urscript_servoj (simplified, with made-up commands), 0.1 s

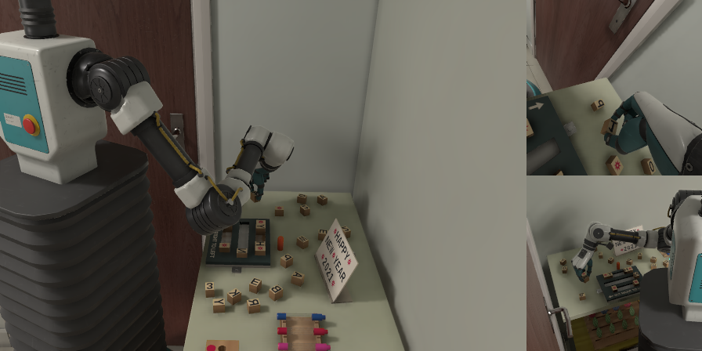R joints 1 38 109 64 -77 -43, 408 -304 891, 1 0 -100, 57 82 1, 11, tips 15 28 124, 16 65 126, 7 44 66, -10 40 58, -21 40 53. Torso joints 426. Base. Camera -670 -852 1583, 80 39 -46, 45 -89 2
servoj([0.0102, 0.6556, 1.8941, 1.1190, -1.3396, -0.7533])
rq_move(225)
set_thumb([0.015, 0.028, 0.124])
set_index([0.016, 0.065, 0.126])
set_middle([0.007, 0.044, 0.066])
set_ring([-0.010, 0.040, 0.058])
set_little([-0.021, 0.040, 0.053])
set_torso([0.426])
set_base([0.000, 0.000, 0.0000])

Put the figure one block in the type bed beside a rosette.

servoj([-0.0409, 0.7581, 1.9388, 1.3195, -1.4235, -0.9786])
rq_move(255)
set_thumb([0.016, 0.044, 0.120])
set_index([0.018, 0.050, 0.121])
set_middle([0.007, 0.044, 0.064])
set_ring([-0.010, 0.041, 0.057])
set_little([-0.021, 0.041, 0.052])
set_base([0.000, 0.000, 0.0005])
